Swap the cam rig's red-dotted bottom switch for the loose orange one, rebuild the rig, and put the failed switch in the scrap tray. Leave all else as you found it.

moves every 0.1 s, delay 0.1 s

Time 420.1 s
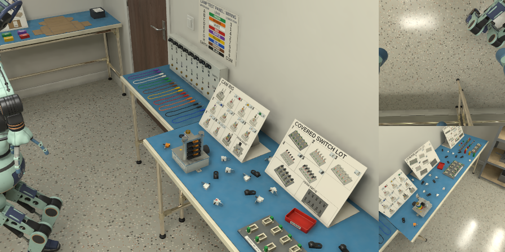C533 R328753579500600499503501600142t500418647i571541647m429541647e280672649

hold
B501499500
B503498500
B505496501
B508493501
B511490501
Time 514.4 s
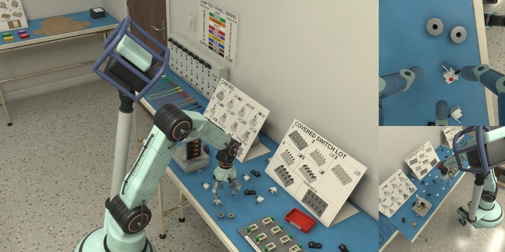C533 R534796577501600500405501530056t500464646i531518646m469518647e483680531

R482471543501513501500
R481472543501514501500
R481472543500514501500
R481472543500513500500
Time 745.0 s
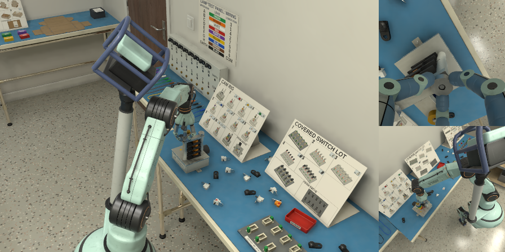C533 R492774643500600501423499563021t500482646i517509646m484510646e472689562

R500499500499556500500
R500499500500555500500
R500499500500556500500
R500499500499554500500
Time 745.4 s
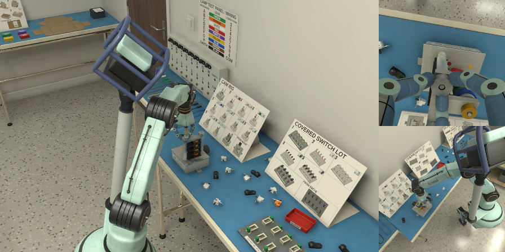C533 R492774643500600501495499600021t500481646i516509646m484510646e472689562

R500499500499554500500
R500499500500555500500
R500499500500555500500
R500499500500551500500
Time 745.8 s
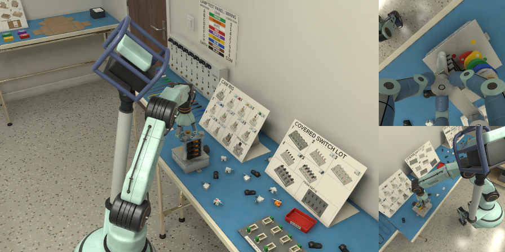C533 R492774644500600500570500572021t500481646i516509646m484509646e472689562

R500499500500533500500
hold
hold
hold
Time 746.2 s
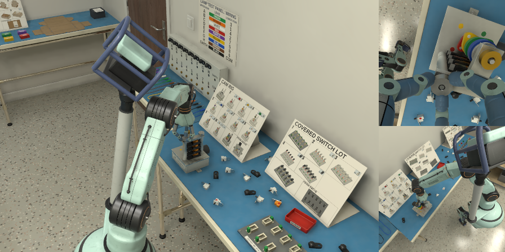C533 R492774644500600501595500530021t500481646i516509646m484509646e472689562

hold
hold
R500498500
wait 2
R500498500499523500500
R500498500499546500500
R500498500500554500500
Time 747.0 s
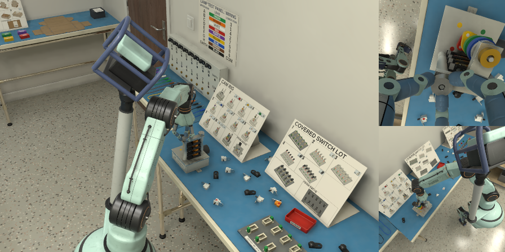C533 R492774644500600500599500517021t500481646i516509646m484510646e472689562

R500498500500556500500
R500498500499555500500i481492489m517487489
R500498500499554500500
R500498500500554499500
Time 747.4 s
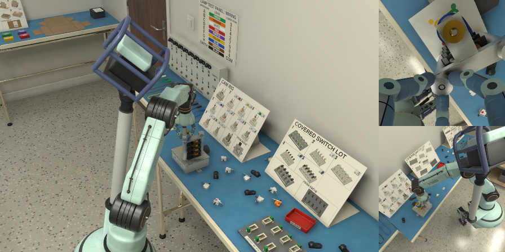C533 R492774644499600500579501439021t500481646i517508646m484510646e472689562

R500498500500551499500
R500498500500531500500
R500498500500511500500i478495489m514483489
hold
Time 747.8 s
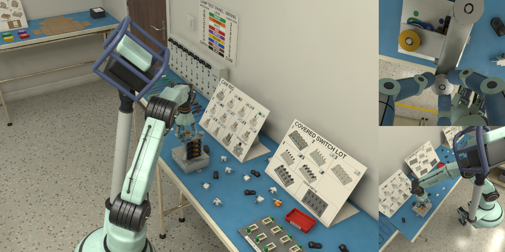C533 R492774644500600501524501403022t500482646i518506646m486513646e472689562

R500498500500501500500i478498490m514480489
hold
Rt500511495i485495493m513488492
Rt500504498i495499498m504495497
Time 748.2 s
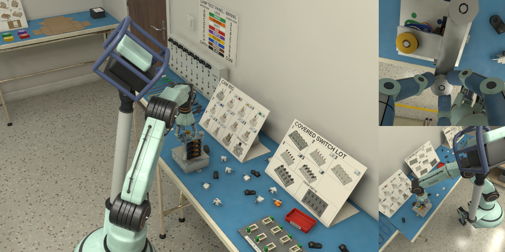C533 R493774644500600501522501402021t500482646i517506645m485513646e472689562

Rt500499500i501500500m500501500
Rt500497500i503502500m497501500
Rt500495500i504502500m496501500
hold
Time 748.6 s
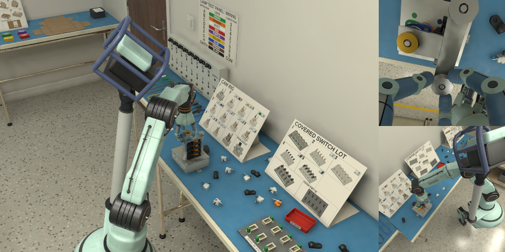C533 R493773644500600501521501402027t500479646i520507646m483515646e472689562

Ri502502500
Rt500498500i501503500m498499500
Ri501504500m497498500
hold
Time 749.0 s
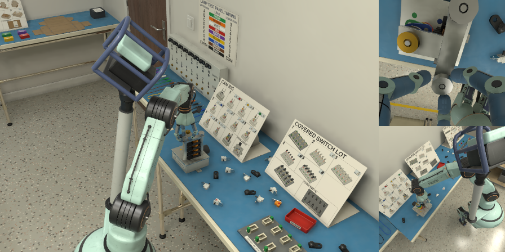C533 R493773644500600501521501402033t500475646i522510646m480515646e472689562

Rt500499501
Ri500501501
hold
Rm499500500
Ri500501500
hold
R500501500
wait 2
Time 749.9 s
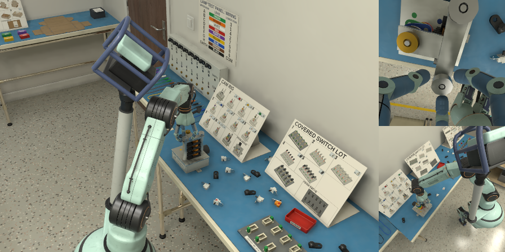C533 R493774644500600501521501402036t500474647i523513647m478513646e472689562

hold
R500485500
R500472500
R500478499
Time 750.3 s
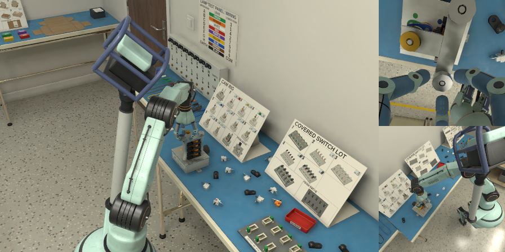C533 R493769644500600501521501402036t500474647i523513647m477513646e472689561

R500492499
hold
hold
R518500489500479500500t500506500i496497500m504497500
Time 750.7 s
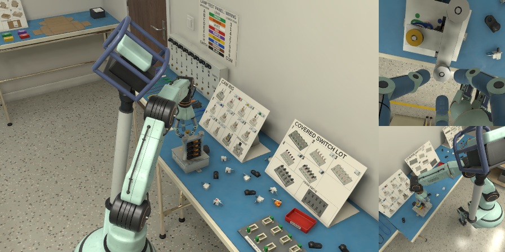C533 R493766643500600501521501402036t500474647i523513647m477513646e471688560

R537500478501458499500
R544500474502451499500t500506500i495497500
R543500474502452499500t500504500i495498500m504498500
R543501474501451498500t500503499i497499499m502499499
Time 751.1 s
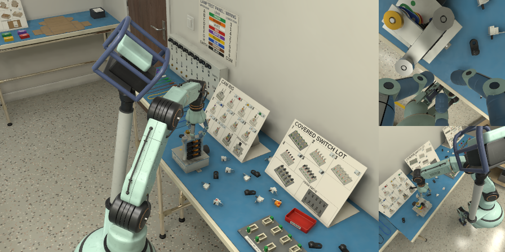C533 R508766634500600502572501431026t500480647i518510647m481511646e475686555

R543500474501450497500t500506497i493496496m507496497
R543501474501451497500t500501500i499499500m502499500
R544500474501450497500t500499501
R544500474500450497500
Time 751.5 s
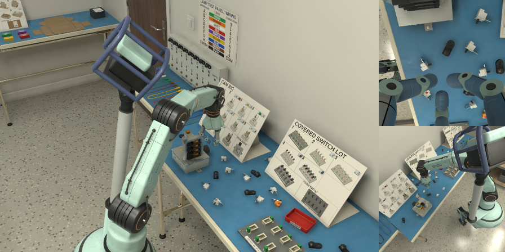C533 R527766623502600505600498498017t500484646i514508645m485508645e481685548

R542501474500451497500
R542502475500451496500
R542503475500451496500
R541508476500451496500
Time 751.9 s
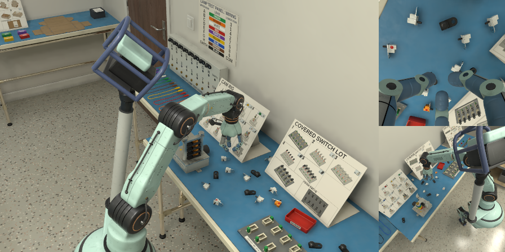C533 R546766612503600506575494566020t500483647i516509647m484509646e487686544

R540513477500450495500
R536520478500450495500
R534524479500451495500
R533529480499450494500
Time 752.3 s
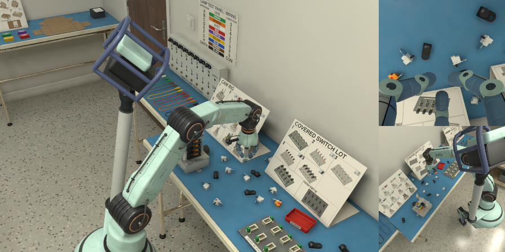C533 R563773601503600508509491599020t500483647i516509647m484509646e494690542

R532533481499451494500
R531536481499450494500
R530535482500451494500
R530535482500451493500
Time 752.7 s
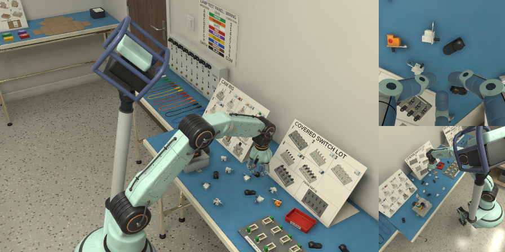C533 R577788593504599510439495579020t500483647i516509647m484509646e503697542

R531536481499451493500
R531536482499452493500
R528533483499455493500
R517521489499471495500
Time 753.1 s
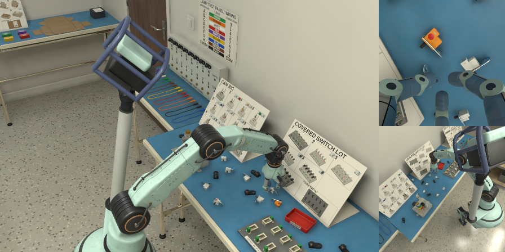C533 R590803585506599512402503517020t500483647i516509647m484509646e514707541

R505506497
hold
R500499500500500499500
R500500500
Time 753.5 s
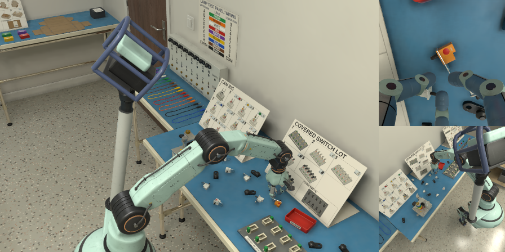C533 R593807583507599512400506501020t500483647i516509647m484509646e517711541

hold
R499502500
R499509498500502500500
R498517497500504500500
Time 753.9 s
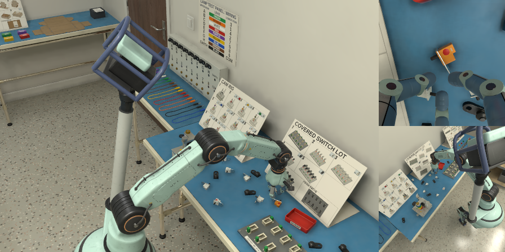C533 R593807583507599513400507501020t500483647i516509647m484509646e517711541

R499518498
R500514499500502500500
hold
R500502500500500500500
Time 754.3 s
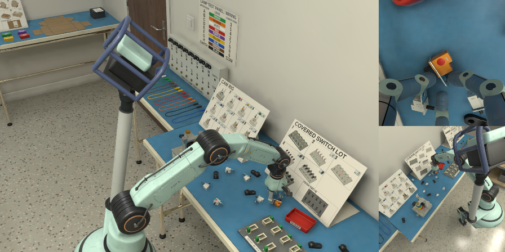C533 R593814582507599512400507505020t500483647i516509647m484509646e518713541

hold
hold
R499500500t500505500i496498500m504498500
R499500499
R499500499t500505500i495497500m504498500
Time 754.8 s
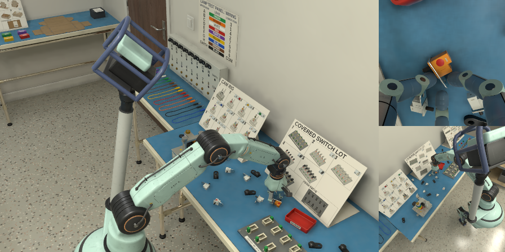C533 R593814582507599512400507505016t500485647i514508647m486508646e518713541

R499500499t500505500i495497500m504497500
R500500499t500505500i495497500m504497500
Rt500505500i495497500m504497500
Rt500506500i495497500m504498500
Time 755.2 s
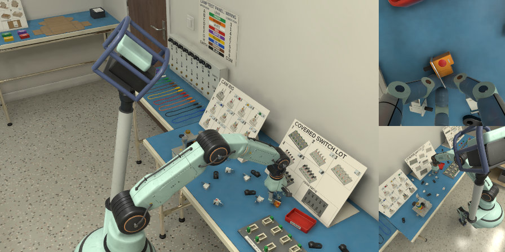C533 R592814582507599512400507505005t500491647i509505647m490505647e518713541

Rt500502499i496498498m503499499
Rt500505496i491495494m508496495
Rt500509494i486492490m513494492
R500498500t500510494i485491490m513494492
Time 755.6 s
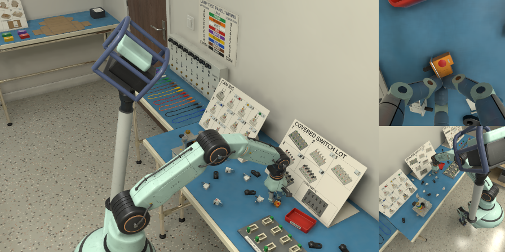C533 R592814582507599512400507505001t500493646i508505647m492503646e518713541

R500488499500501500500t500510495
R502478498500506501500
R508476491500522502500
R514480484500538504500m512494493
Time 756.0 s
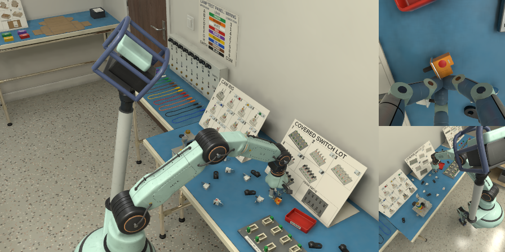C533 R593808581507599512401506513000t500494646i507505647m493503646e517711540

R517485481501545504500
R517488479501548504500
R517489479501549504500
R517491480501548503500
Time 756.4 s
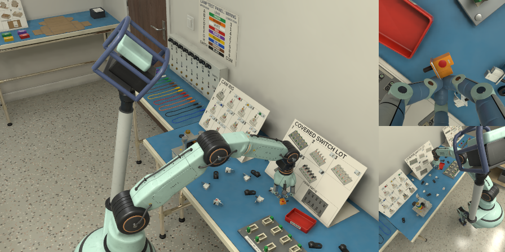C533 R600801572508599508432500573000t500494646i507505647m493503646e518711537

R518492480501548502500
R518494479501548501500
R518496479501548501500
R518496478502549501500
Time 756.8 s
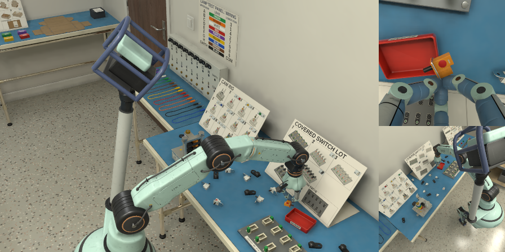C533 R608798563510599504498496600000t500494646i507505647m493503646e521715534

R518498478502548501500
R519499478501549501500
R519500478501549500500
R517500481501545499500
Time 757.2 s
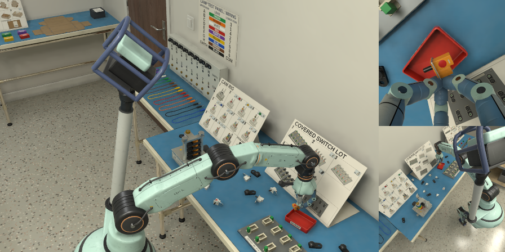C533 R616797553509600499566494575000t500494646i507505647m493503646e526722532

R510500488501528500500
R504500496
R501500500500501499500i487490491
hold
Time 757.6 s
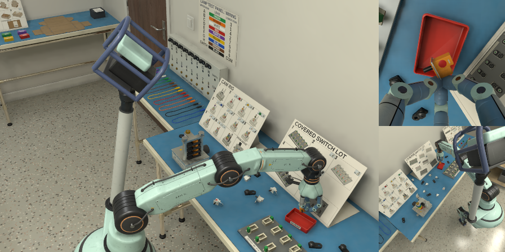C533 R620797548509600498587493549000t500494646i507505647m493503646e530729530

hold
R498513500
R496526499
R497527499
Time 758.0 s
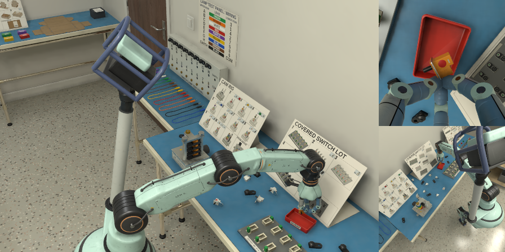C533 R619801549510599497587492549000t500493646i507504647m493503645e529728530

R498523499
R499519500
R499516500
R500509500
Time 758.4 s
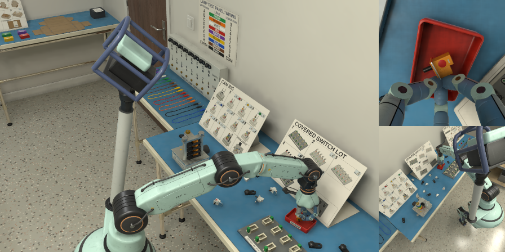C533 R619810548510599498587492549000t500493646i507504647m493503645e530729530

hold
hold
hold
Rt500505498i493495496m506497497
Rt500500501i499500500m501500500
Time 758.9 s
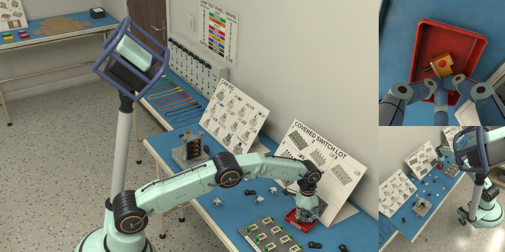C533 R619812548510599498587492549000t500493646i507504647m493503646e530730530

Rt500498500i502501500m498501500
Rt500496499i503502499m497502499
Rt500491499i507504499m493505500
Ri508504499
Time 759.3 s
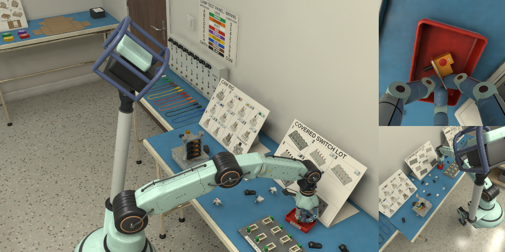C533 R619812548510599498587492549005t500490646i510506647m491504645e530730530

Rt500494500i505503500m495504501
Ri502501500
hold
hold
R501489500
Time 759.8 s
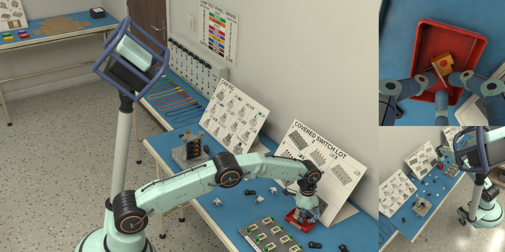C533 R619812548510599498587492549019t500483646i516509646m485508646e530730530

R502477501
R502470501
R501467501
R492463504500499501500
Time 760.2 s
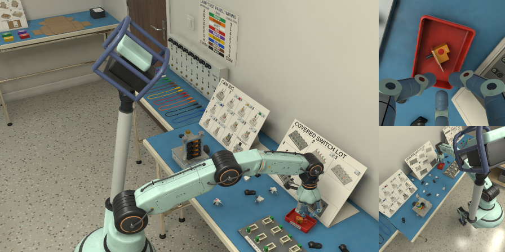C533 R619802549510599498587492549019t500483646i516509646m485509646e529728530

R481459507500498502500
R474459509500498503500
R472459509500498504500
R473461509501498504500
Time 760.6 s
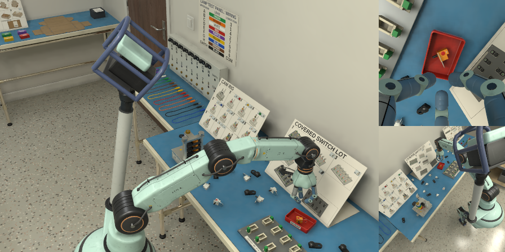C533 R611784552508600498586494551019t500483646i516509646m485509646e523717531

R472461510501497503500
R471461510501497503500
R472461510501498503500
R472460510500498504500
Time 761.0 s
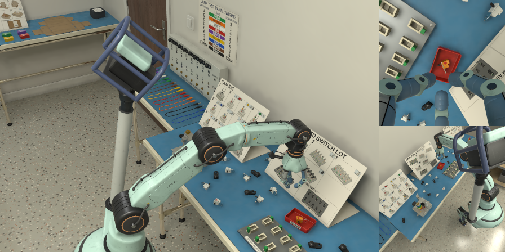C533 R598767556504600500584497555019t500483646i516509646m485509646e514703530

R474463509500498504500
R484477506
hold
R501500500
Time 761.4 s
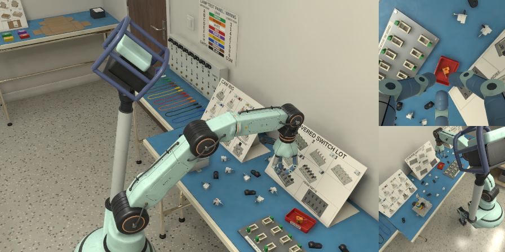C533 R589754559501600500583500556019t500483646i516509646m485509646e507696530

hold
hold
hold
hold
